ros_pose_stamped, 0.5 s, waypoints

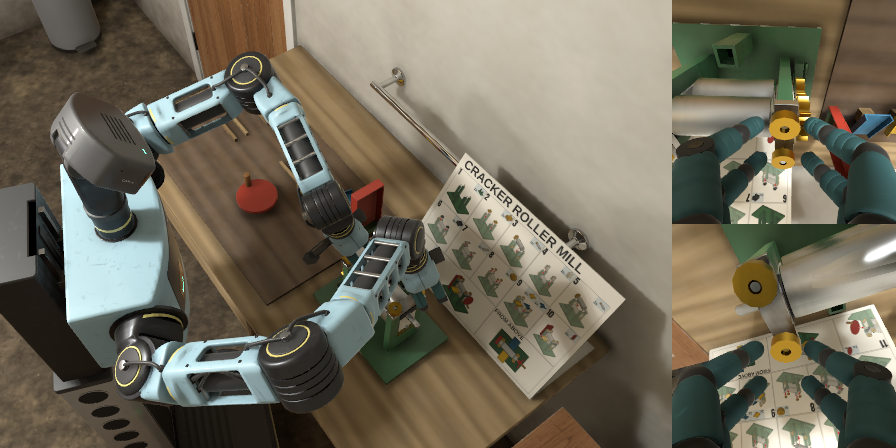R 568 -136 1015, 33 1 -94, -3 100 0, 34, tips 19 -25 131, 19 26 131, -19 24 131, -19 -24 131. L 462 -19 1015, 29 12 -95, -38 92 0, 34, tips 18 25 131, 19 -25 131, -19 -24 131, -19 24 131. Base. Camera 244 -687 2119, 15 55 -82, 96 -26 -1
right_pose: {position: {x: 0.5681, y: -0.1364, z: 1.0146}, orientation: {x: -0.016, y: 0.986, z: 0.004, w: 0.166}}
right_gripper: {position: 0.0345}
right_thumb: {thumb_x: 0.0185, thumb_y: -0.0251, thumb_z: 0.1309}
right_index: {index_x: 0.0186, index_y: 0.0256, index_z: 0.1312}
right_middle: {middle_x: -0.0186, middle_y: 0.0242, middle_z: 0.1308}
right_ring: {ring_x: -0.0186, ring_y: -0.0242, ring_z: 0.1309}
left_pose: {position: {x: 0.4622, y: -0.0193, z: 1.0146}, orientation: {x: -0.192, y: 0.968, z: 0.030, w: 0.157}}
left_gripper: {position: 0.0340}
left_thumb: {thumb_x: 0.0182, thumb_y: 0.0251, thumb_z: 0.1310}
left_index: {index_x: 0.0186, index_y: -0.0251, index_z: 0.1310}
left_middle: {middle_x: -0.0186, middle_y: -0.0238, middle_z: 0.1309}
left_ring: {ring_x: -0.0186, ring_y: 0.0242, ring_z: 0.1309}
base: {forward: 0.0000, left: 0.0000, turn_left: 0.000}

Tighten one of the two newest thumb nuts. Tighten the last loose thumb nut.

right_pose: {position: {x: 0.5612, y: -0.1243, z: 1.0178}, orientation: {x: -0.443, y: 0.880, z: 0.077, w: 0.153}}
right_gripper: {position: 0.0346}
right_thumb: {thumb_x: 0.0185, thumb_y: -0.0254, thumb_z: 0.1308}
right_index: {index_x: 0.0186, index_y: 0.0254, index_z: 0.1312}
right_middle: {middle_x: -0.0186, middle_y: 0.0251, middle_z: 0.1306}
right_ring: {ring_x: -0.0186, ring_y: -0.0252, ring_z: 0.1308}
left_pose: {position: {x: 0.4534, y: -0.0109, z: 1.0167}, orientation: {x: -0.567, y: 0.806, z: 0.097, w: 0.136}}
left_gripper: {position: 0.0341}
left_thumb: {thumb_x: 0.0182, thumb_y: 0.0248, thumb_z: 0.1309}
left_index: {index_x: 0.0186, index_y: -0.0255, index_z: 0.1310}
left_middle: {middle_x: -0.0186, middle_y: -0.0251, middle_z: 0.1308}
left_ring: {ring_x: -0.0186, ring_y: 0.0254, ring_z: 0.1313}
base: {forward: 0.0000, left: 0.0001, turn_left: 0.000}
